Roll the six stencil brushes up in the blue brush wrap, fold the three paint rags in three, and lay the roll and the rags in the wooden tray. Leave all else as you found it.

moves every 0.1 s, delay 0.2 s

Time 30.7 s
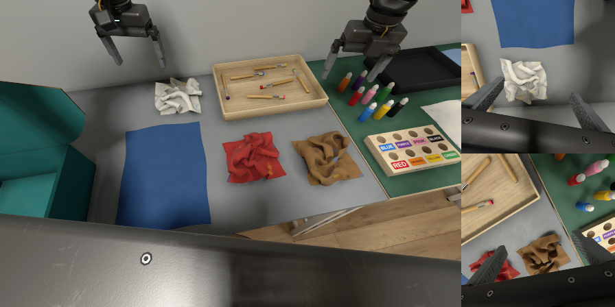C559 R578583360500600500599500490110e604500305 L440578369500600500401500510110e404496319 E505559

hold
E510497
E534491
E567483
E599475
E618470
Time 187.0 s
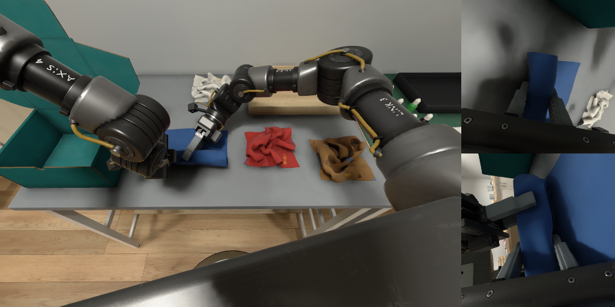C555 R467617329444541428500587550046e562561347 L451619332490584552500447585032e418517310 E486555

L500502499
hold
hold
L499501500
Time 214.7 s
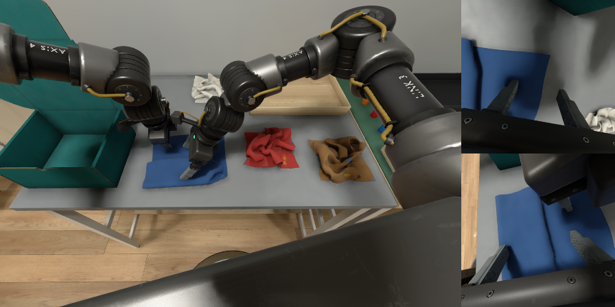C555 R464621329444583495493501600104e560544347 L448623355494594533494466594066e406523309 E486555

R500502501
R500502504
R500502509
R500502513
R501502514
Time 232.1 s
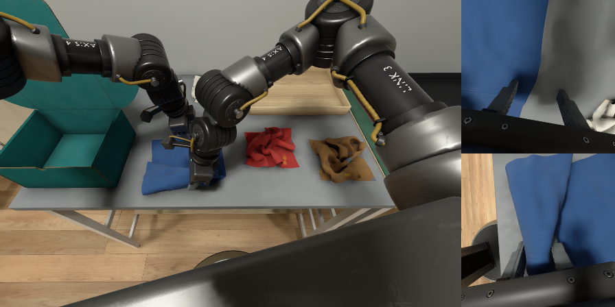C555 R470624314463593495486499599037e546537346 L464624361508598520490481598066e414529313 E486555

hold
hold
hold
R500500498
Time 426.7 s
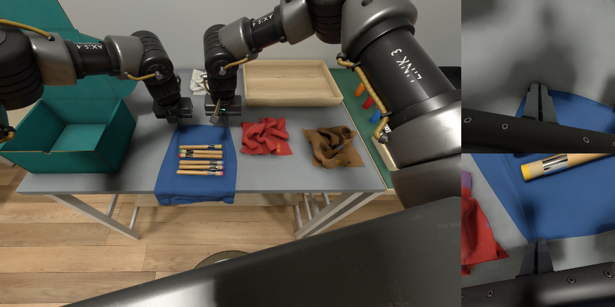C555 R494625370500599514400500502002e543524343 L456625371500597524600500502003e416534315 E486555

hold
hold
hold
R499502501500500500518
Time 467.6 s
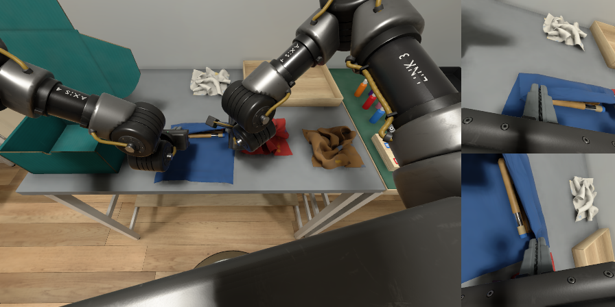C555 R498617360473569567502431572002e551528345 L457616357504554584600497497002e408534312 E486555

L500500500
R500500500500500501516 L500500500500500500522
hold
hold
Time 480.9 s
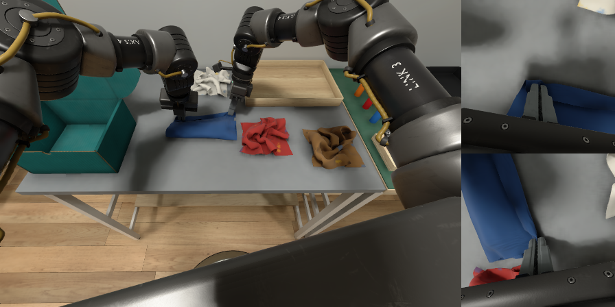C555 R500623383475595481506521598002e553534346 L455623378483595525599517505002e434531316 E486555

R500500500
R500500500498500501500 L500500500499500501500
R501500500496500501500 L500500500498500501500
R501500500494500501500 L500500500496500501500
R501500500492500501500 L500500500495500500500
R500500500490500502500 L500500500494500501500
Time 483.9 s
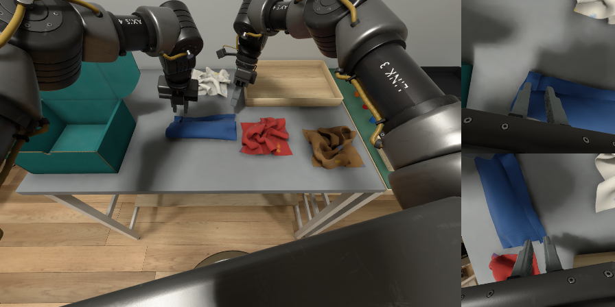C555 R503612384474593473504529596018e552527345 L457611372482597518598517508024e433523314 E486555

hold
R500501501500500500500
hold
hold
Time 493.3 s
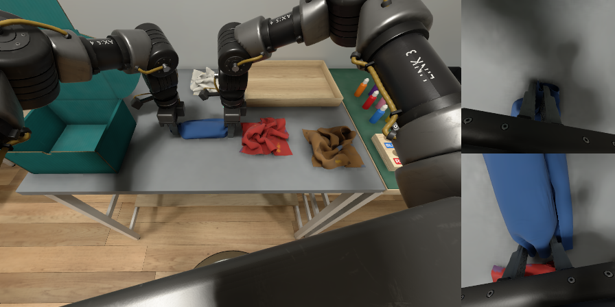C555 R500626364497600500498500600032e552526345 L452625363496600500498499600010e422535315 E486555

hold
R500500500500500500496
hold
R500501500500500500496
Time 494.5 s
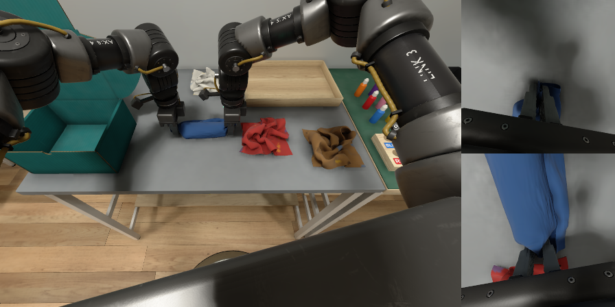C555 R499626364497600501498499600011e553526345 L452625363497600500498500600008e422535315 E486555

hold
hold
hold
R500500500500500499497
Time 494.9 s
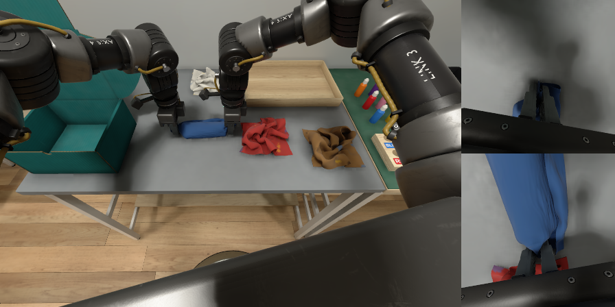C555 R500626364496600500498499600010e553526345 L452625363497600500498500600008e422535315 E486555

R500500500500500499497 L499502500500500500497
hold
R501501500
R501501500500500500497
L499502500
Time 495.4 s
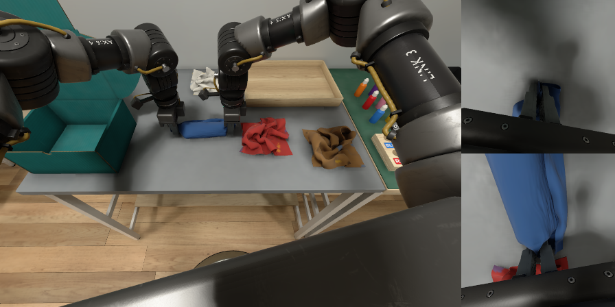C555 R499626364497600501498499600008e552526345 L452625363497600501498499600006e422535315 E486555

hold
hold
hold
hold
R501500500 L499501500
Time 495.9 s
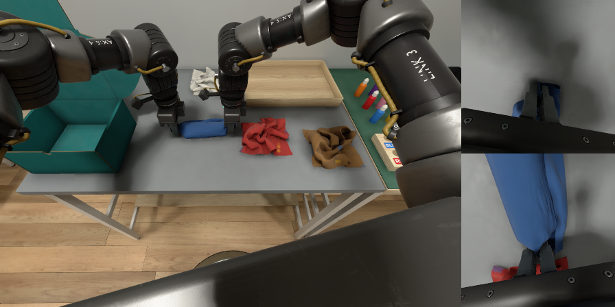C555 R499626364497600501498499600008e553526345 L452625363497600501498499600006e422535315 E486555

R501498500 L499499500
R501497500 L499498500
R500496500 L499496500
R500494500499500500497 L500495500
R500493500 L500493500
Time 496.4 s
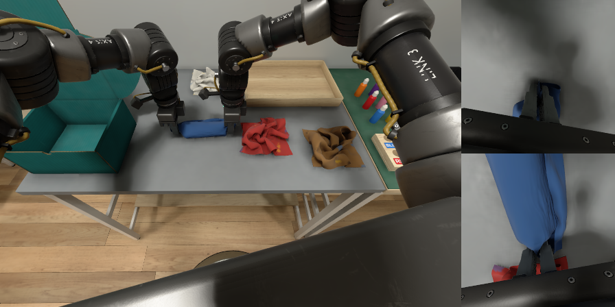C555 R499625364497600501498499600007e553526344 L452625363497600500498500600006e422534315 E486555

R501492500e500492498 L500492500
R500492499 L500492500
R500492500 L500493500
R499493500 L500494499e502493499
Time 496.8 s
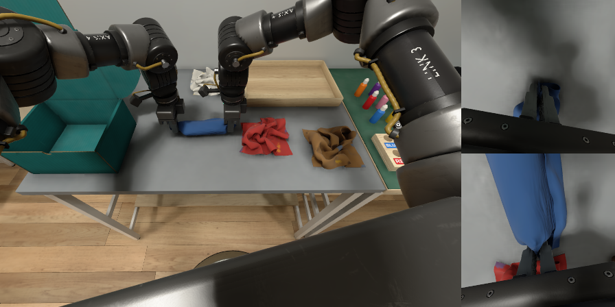C555 R499622364497600500498500600007e553523344 L452622363497600500498499600006e422532315 E486555

R500495500 L500494500
R500496499 L500495500
hold
hold
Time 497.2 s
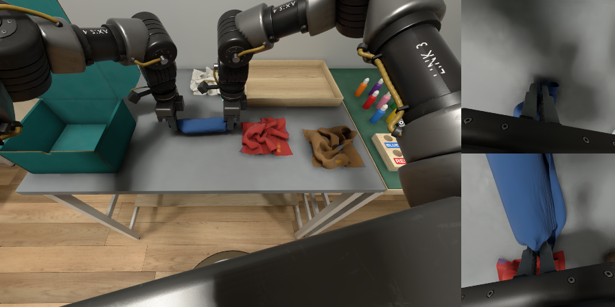C555 R499620364497600500498500600007e553522343 L452620363497600500498500600006e422530314 E486555

hold
R500498498 L500499498499500500500
R500497495499500500500 L500497495498500500500
R500495492497500500500 L500495491497500500500
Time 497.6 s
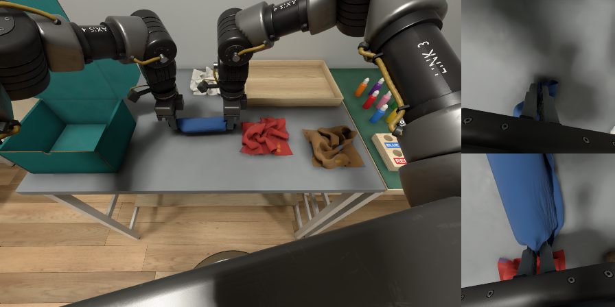C555 R499619364497600500498500600007e553521343 L453619363497600500498500600006e422530314 E486555

R500494489496500501500 L500494489496500500500
R500492487495500502500 L500493487495500500500e501490498
R500491484494500502500 L500491484494500500500e502485497
R500489482493500502500 L500490481493500500500
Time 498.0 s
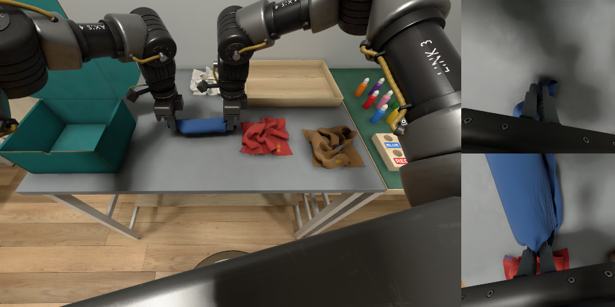C555 R499617360496600496498504600007e555520343 L453617360497600496498504600006e422528314 E486555

R499489480492500502500 L500490480492500500500
R499490479491500502500 L499491479491500500500e501490497
R499493479491500501500 L500492479491500500500e503488497
R500495478490501501500 L500495478490500500500e503493498
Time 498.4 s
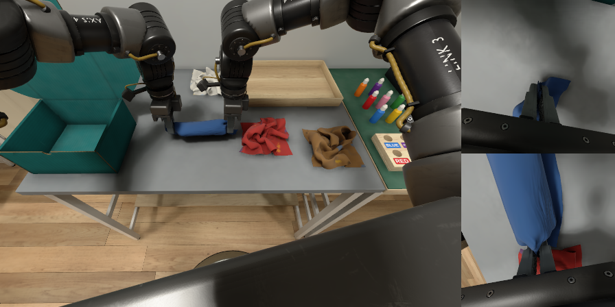C555 R499613353493599486498514599007e558519343 L452614353497599486498514599006e422523313 E486555

R500497477489501501500 L500497477490500499500e503498500
R500498477489501501500 L499499477489500499500e502500500
R499498477489500501500 L499498478489500500500e505498500
R499498477489500502500 L499498477489500500500e508495500
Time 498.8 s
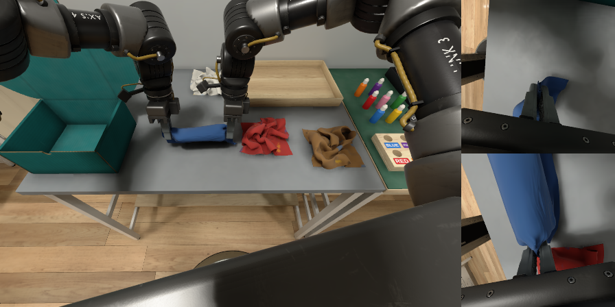C555 R499612344491596473499527596007e560521344 L452612344497596473499527596006e423521313 E486555

R500499478489500502500 L499498477489500500500
R501499479490501501500 L500498478490500500500
R500498480491501501500 L500499480491500500500
R499498483492501501500 L499499483492500500500
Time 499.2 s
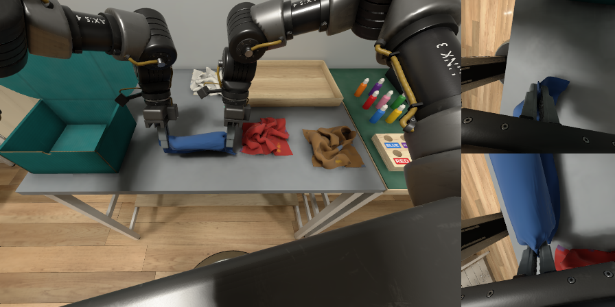C555 R498611335489591459498541591006e563525345 L452611335497591459498541591006e425520313 E486555

R500499485493500501500 L499499485493500500500e504499500
R500499489494500500500 L500499488494500500500e504496499
R500499491495500500500 L500499491496500500500e504495499
hold
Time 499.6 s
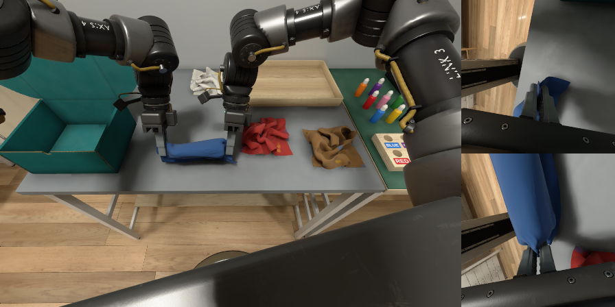C555 R498611329488586450498550587006e564527345 L452611328497586450498550586006e426520312 E486555

R500500498
hold
hold
hold
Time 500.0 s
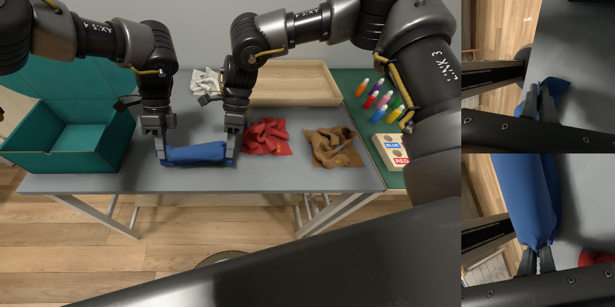C555 R498611327488584448498553585006e565528345 L452611326497585447498553585006e427519312 E486555

hold
R500497501 L500497501
R500494503 L500494503
R500492506501500500500 L500492507501500500500
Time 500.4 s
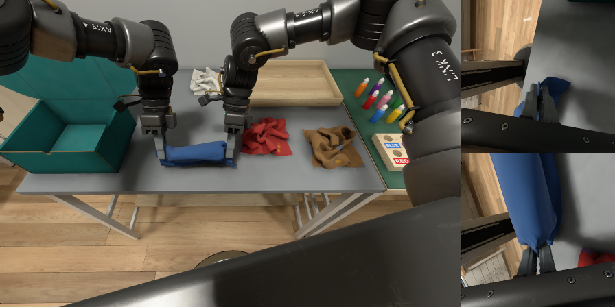C555 R498611327488584448498553585006e565528345 L452611326497585447498553585006e427519312 E486555

R500494510502500500500e498490498 L500494510502501500500
R500500514504500500500 L500500513504501500500
R500505517505500500500 L500506516505500500500
R500510518506500500500 L500510518507500500500
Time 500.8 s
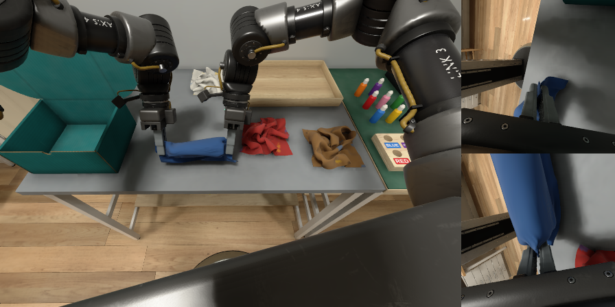C555 R498608330488585449499551586006e564525345 L452609330497586449499551586006e429518312 E486555

R500510519507500501500 L500511519507500500500
R500511518508500501500 L500511519508500501500
R501511519508500500500 L500511519508500502500
R501511518508500500500 L501511518508501502500
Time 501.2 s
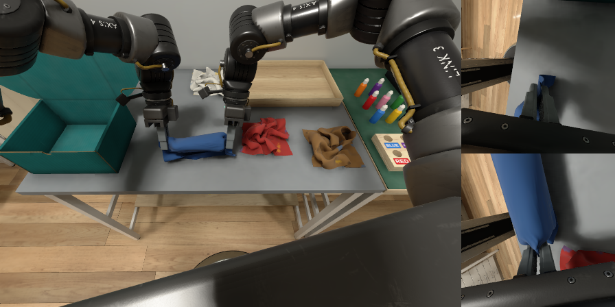C555 R498612337487589457498543590006e563525345 L452612337497590457499543590006e430521313 E486555

R500511518508500500500 L500511519508501502500
R500511518508500501500 L500510519509501502500
R500510519509500501500 L501510519509500502500
R501509519509500501500 L501510519509501502500e501509502
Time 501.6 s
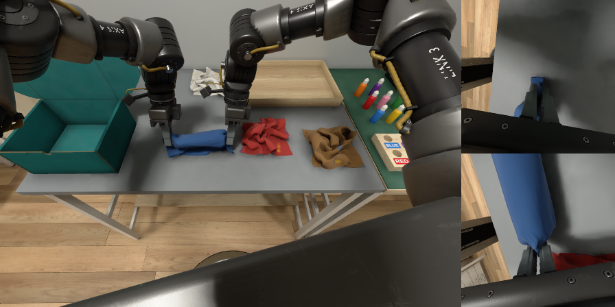C555 R498617345487593467498533594006e561526345 L452617344494594467499533594006e432523314 E486555

R501508519509500502500 L501509519509501503500e503512503
R500509520509501502500 L500508520509501503500e504508502
R500508520509501502500 L501508520509500504500e506506501
R501507520510500502500 L501507520510500504500e504506501
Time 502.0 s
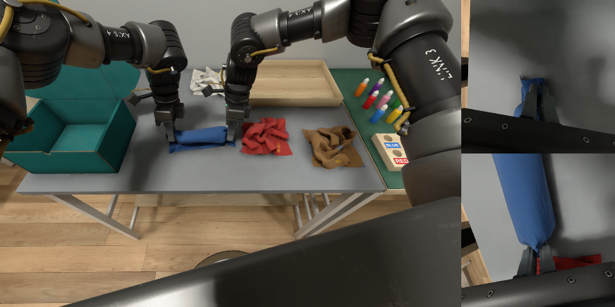C555 R499620353485597478498522598006e562527345 L453621352491597479499521598006e433527315 E486555

R501505520510500503500 L501505520510500503500e502509502
R501504521510500503500 L500504521510500503500
R501503521510500502500e504497499 L500504521510500503500
R501503522511500502500 L501503522511500504500
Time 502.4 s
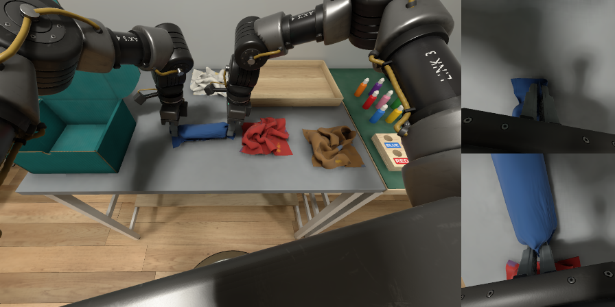C555 R499623361482598491498508600006e564528345 L453623360487599491498508600006e435530315 E486555

R502502522511500503500 L501502522511500504500e502508501
R502501522511500503500 L502502522511500504500
R502501521511500503500 L502502522511500503500
R502500521512500502500 L502501521512500504500
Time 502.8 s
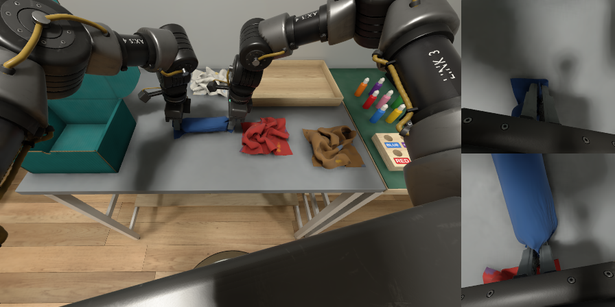C555 R500624370479598506498494600006e566528345 L453624369482598506498494600006e437532316 E486555

R502499521512500503500 L501500521512500504500e502508501
R502499519511499502500 L502500520511499503500
R503500518509499502500 L503500518509499502500
R503500515507500501500 L504500515507500502500
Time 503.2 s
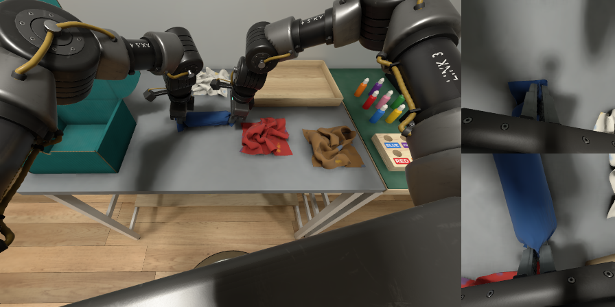C555 R500624378475595521498478598006e569529345 L454624378477595521499478598006e438535316 E486555

R504500513506500501500 L504500513506500501500
R504500511505500501500 L504500511505500500500
R504500509504500500500 L503500509504500500500
R503500507503500500500 L503501508e503507500
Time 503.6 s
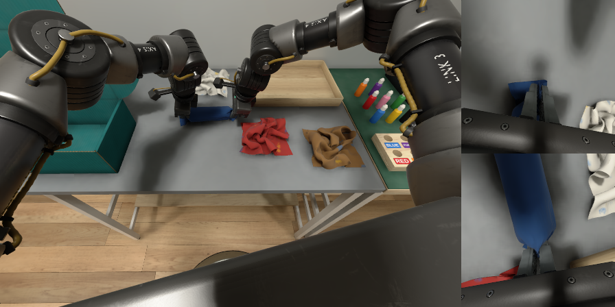C555 R502624384474592529498469595006e571530345 L456624383476592530499469595006e441537316 E486555

R502500505 L502501506502500500500e501509501
R501500503
R500500501501500500500
R500500500 L500500500
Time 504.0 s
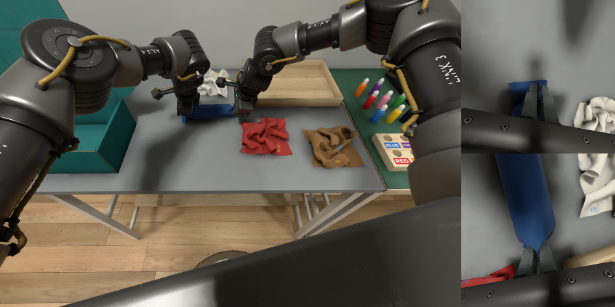C555 R503624387474591532498466594006e571530345 L457624386476591533499466594006e441539316 E486555

hold
hold
hold
hold
hold
